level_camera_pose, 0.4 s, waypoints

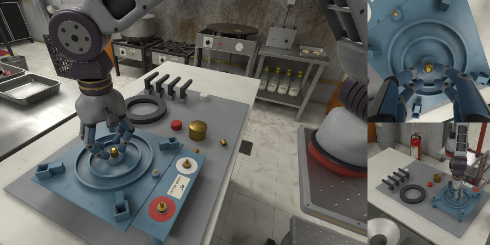R -161 327 338, 0 100 -1, -81 -1 -59, 19, tips 18 -18 146, 18 18 147, -18 18 146, -18 -18 146. Base. Camera 417, 3 59 80, 100 -4 0
R460582334500600499419499441019t500500500i500500500m500500500r500500500 B500500500

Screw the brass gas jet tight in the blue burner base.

R458582331500600499500499400019t500499500
